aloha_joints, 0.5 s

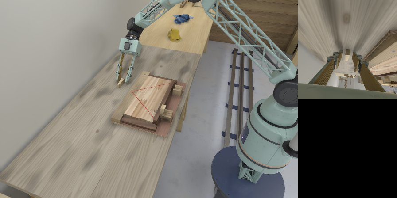R joints 15 52 79 46 70 51, 924 4 35, 0 70 -72, -100 0 0, 46. Torso joints 10. Base. Camera 412 946 786, 25 -71 -66, -94 -34 0
[0.254, 0.907, 1.380, 0.800, 1.228, 0.889, 0.26, 0.010, 0.000, 0.000, 0.000]

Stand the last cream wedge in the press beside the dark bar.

[0.256, 0.910, 1.383, 0.811, 1.231, 0.880, 0.00, 0.010, 0.000, 0.000, 0.000]
